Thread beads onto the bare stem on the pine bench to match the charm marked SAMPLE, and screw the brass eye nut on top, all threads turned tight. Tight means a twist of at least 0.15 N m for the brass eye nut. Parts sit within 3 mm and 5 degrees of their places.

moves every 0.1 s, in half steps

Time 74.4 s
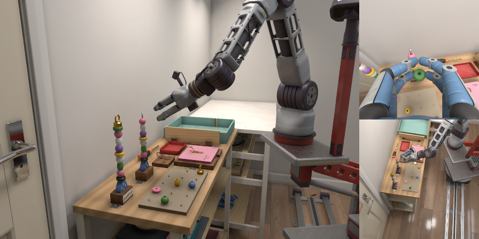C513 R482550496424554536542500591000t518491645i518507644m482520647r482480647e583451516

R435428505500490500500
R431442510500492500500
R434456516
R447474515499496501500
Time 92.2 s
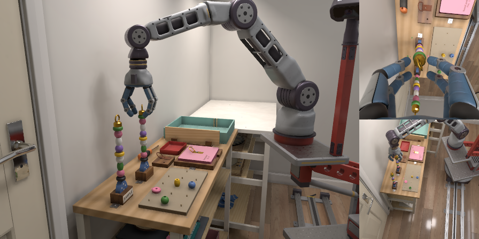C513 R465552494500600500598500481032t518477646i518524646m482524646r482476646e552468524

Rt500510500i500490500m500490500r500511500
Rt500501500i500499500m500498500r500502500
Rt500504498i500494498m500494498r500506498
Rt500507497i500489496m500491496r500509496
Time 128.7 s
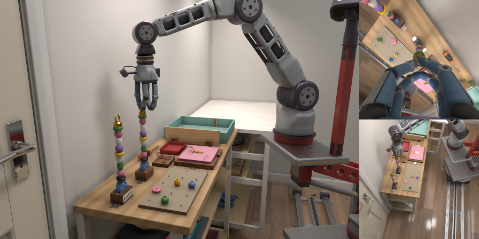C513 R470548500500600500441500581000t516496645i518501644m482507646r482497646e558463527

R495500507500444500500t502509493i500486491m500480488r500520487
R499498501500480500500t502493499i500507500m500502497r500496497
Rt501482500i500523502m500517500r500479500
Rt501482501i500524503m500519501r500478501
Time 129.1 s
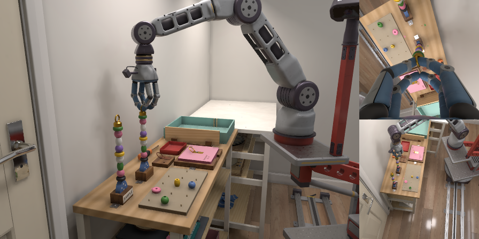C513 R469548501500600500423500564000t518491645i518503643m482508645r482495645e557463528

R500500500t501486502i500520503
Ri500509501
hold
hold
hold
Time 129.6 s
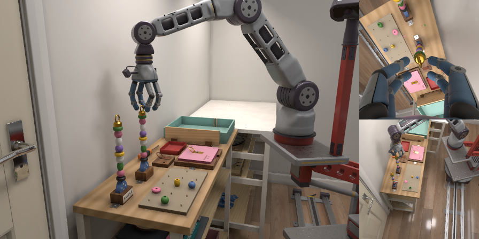C513 R469548501500600500423500564037t519474647i518526647m482526646r482474647e557463528

hold
R500486500
R501468501
R507446502
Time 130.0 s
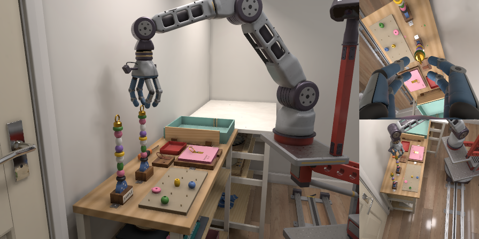C513 R470543501500600500423500564037t519474647i518526647m482526646r482474647e558462528

R517432504
R543436512
R571450520
R586464525
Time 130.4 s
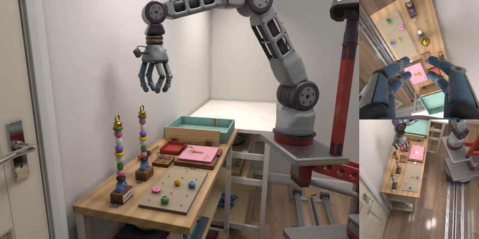C513 R481531504500600500423500564037t519474647i518526647m482526646r482474647e568455531

R585476523
R567486518
R543492512501500499500
R519496507
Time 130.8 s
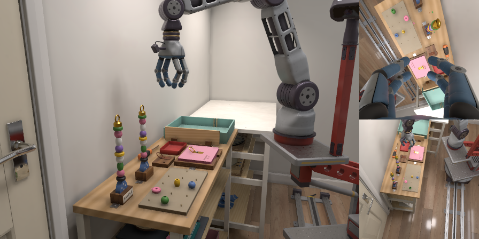C513 R493528508500600500423500564037t519474647i518526647m482526646r482474647e582447535

hold
hold
hold
hold
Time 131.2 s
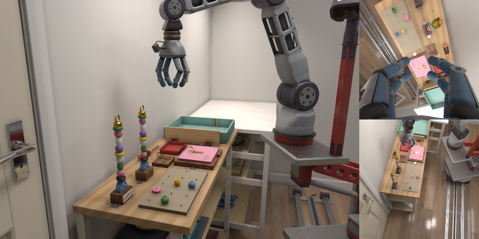C513 R493528508500600500423500564037t519474647i518526647m482526646r482474647e582447535

hold
hold
hold
hold
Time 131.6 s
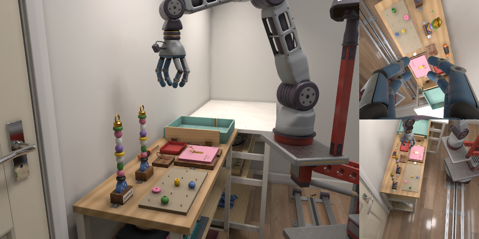C513 R493528508500600500423500564037t519474647i518526647m482526646r482474647e582447535

done
